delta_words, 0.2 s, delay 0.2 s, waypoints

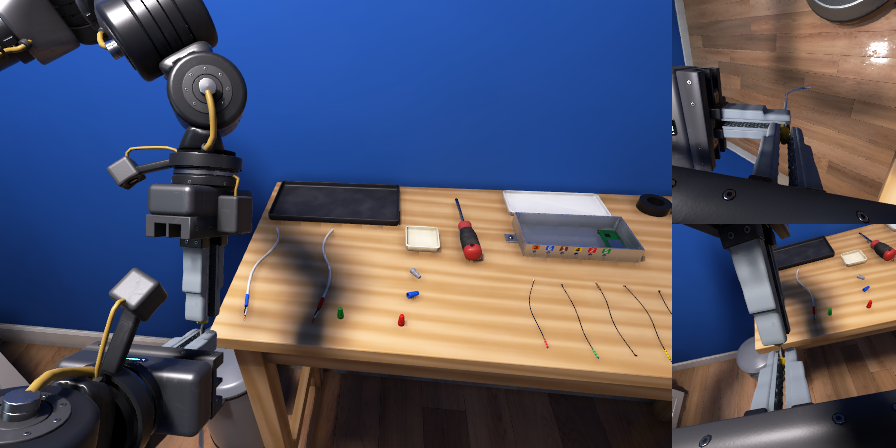R -150 341 250, 10 57 81, 99 0 -13, 5. L -147 314 275, -7 82 -57, 27 57 78, 10. Camera 526, -2 61 79, 100 4 0

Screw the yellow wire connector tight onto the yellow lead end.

R left 1 tipaway 0 close 5 L up 1 away 1 tipnear 3 cw 41 tipright 28 close 3
